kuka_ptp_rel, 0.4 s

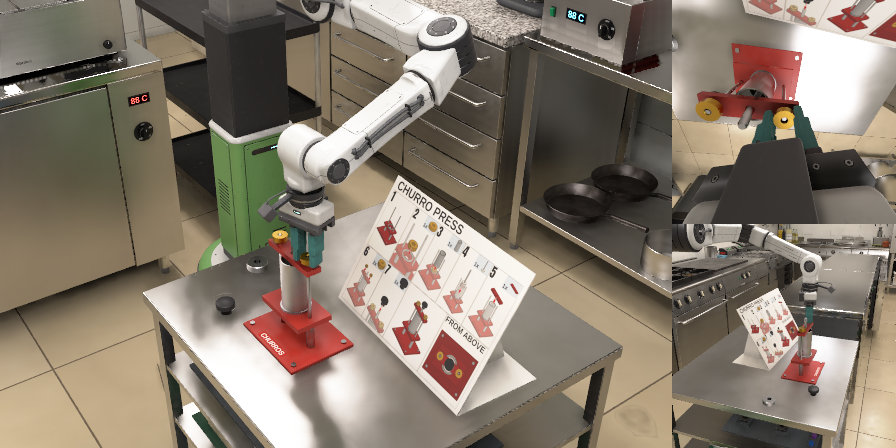R joints -7 90 112 93 -89 -68 165, 697 -298 1048, 0 0 -100, 95 32 0, 28. Torso joints 604. Base. Camera 1837 -976 1949, -71 46 -53, 55 83 -1

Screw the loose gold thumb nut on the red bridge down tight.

PTP_REL {A1 -0.06, A2 -0.05, A3 -0.11, A4 -0.07, A5 -0.07, A6 -0.08, A7 1.05}
GRIP(43.4)
